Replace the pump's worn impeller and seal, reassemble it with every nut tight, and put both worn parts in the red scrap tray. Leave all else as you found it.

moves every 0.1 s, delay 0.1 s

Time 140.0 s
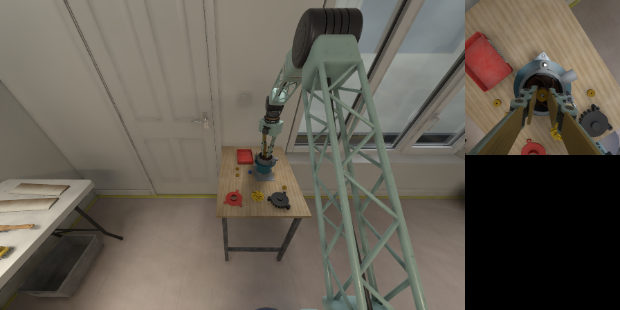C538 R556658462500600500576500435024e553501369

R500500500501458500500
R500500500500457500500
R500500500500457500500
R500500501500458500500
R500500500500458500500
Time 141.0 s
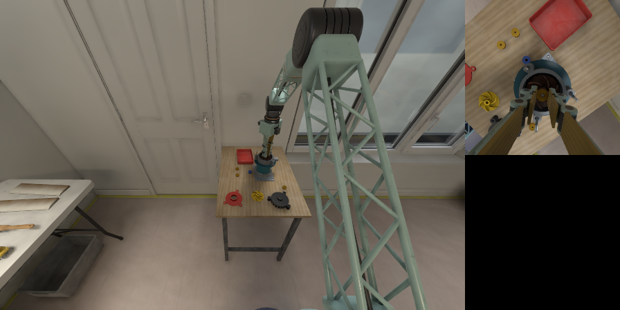C538 R556658462500600500568500573024e553501369

R500500500500458500500
R500500500500457500500
R500500500500457500500
R500500500500458500500
R500500500500458500500
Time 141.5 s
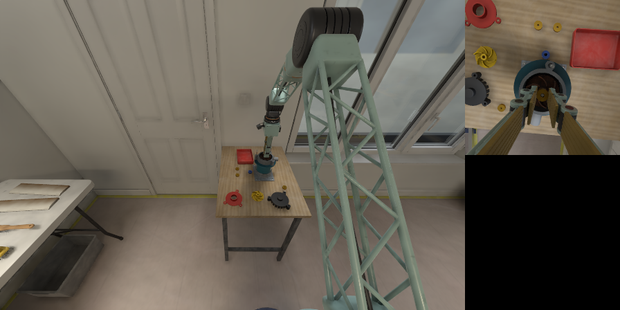C538 R556658462500600500498500600024e553501369

R500500500500458500500
R500500500499458500500
R500500500500458500500
R500500500500458500500
R500500500500457500500
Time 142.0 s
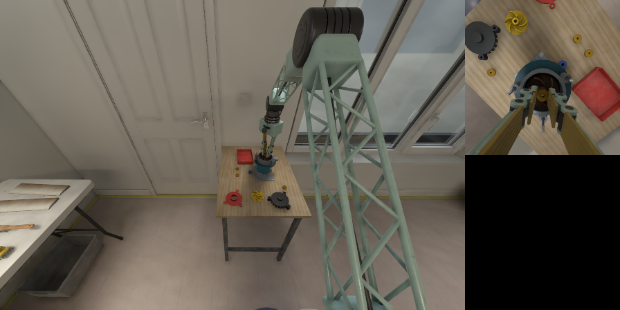C538 R556658462500600500430500571024e553501369

R500500500500457500500
R500500500500465500500
R500500500500482500500
R500500500500495500500
hold
